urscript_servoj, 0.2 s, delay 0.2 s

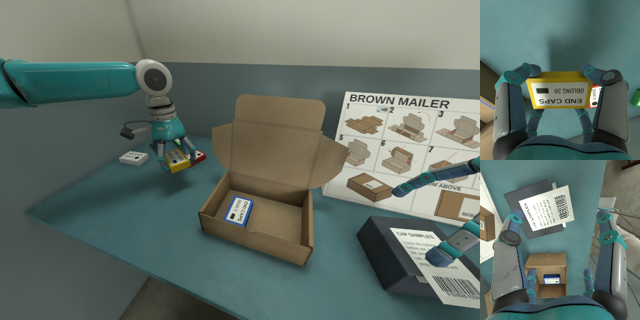R joints 59 52 -64 122 74 -91 -55, 359 -189 962, 0 1 -100, -69 72 1, 126, tips 0 -73 123, 73 0 123, 0 72 123, -72 0 123. L joints 37 53 -43 94 63 -88 -41, 455 343 878, 1 0 -100, -20 98 -1, 78, tips 0 48 123, 45 0 123, 0 -43 123, -42 0 123. Torso joints 530. Base. Head 21 35. Camera 159 31 1141, 77 29 -57, 35 -94 0
servoj([1.0233, 0.9071, -1.1221, 2.1334, 1.2957, -1.5895, -0.9552]) # right
rq_move(0) # right
set_thumb([0.000, -0.073, 0.123]) # right
set_index([0.073, 0.000, 0.123]) # right
set_middle([0.000, 0.072, 0.123]) # right
set_ring([-0.072, 0.000, 0.123]) # right
servoj([0.6520, 0.9282, -0.7536, 1.6363, 1.1078, -1.5407, -0.7104]) # left
rq_move(97) # left
set_thumb([0.000, 0.048, 0.123]) # left
set_index([0.045, 0.000, 0.123]) # left
set_middle([0.000, -0.043, 0.123]) # left
set_ring([-0.042, 0.000, 0.123]) # left
set_torso([0.530])
set_base([0.000, 0.000, 0.0000])
set_head([0.3609, 0.6026])

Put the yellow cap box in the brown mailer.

servoj([1.0240, 0.9083, -1.1210, 2.1341, 1.2970, -1.5897, -0.9555]) # right
set_index([0.074, 0.000, 0.123]) # right
set_middle([0.000, 0.072, 0.124]) # right
set_ring([-0.072, 0.000, 0.124]) # right
servoj([0.7416, 0.8402, -0.8702, 1.8700, 1.1048, -1.6387, -0.7133]) # left
rq_move(127) # left
set_thumb([0.000, 0.041, 0.123]) # left
set_index([0.029, 0.000, 0.121]) # left
set_middle([0.002, -0.028, 0.121]) # left
set_ring([-0.029, 0.000, 0.121]) # left
set_base([0.000, 0.000, -0.0002])
set_head([0.3603, 0.6039])
